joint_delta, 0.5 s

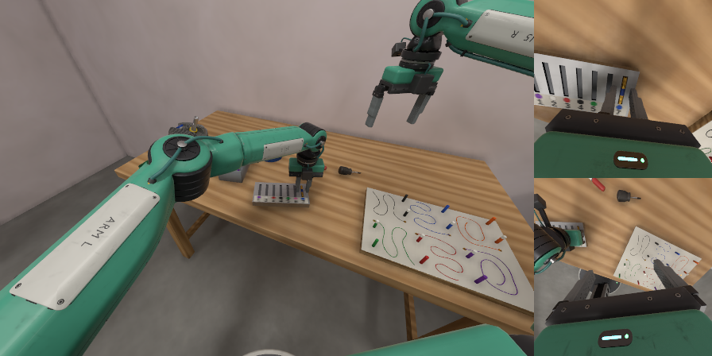R joints 138 57 -121 92 -65 100 -150, 559 -412 309, 0 0 -100, 0 -100 0, 110. L joints 95 -20 -107 46 -73 80 -129, 622 -226 33, -1 -1 -100, -21 -98 1, 24. Torso joints 518. Camera 139 -17 518, 75 -12 -65, -16 -99 0

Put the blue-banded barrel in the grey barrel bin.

R500500500499500500500500 L498501498502498497501476
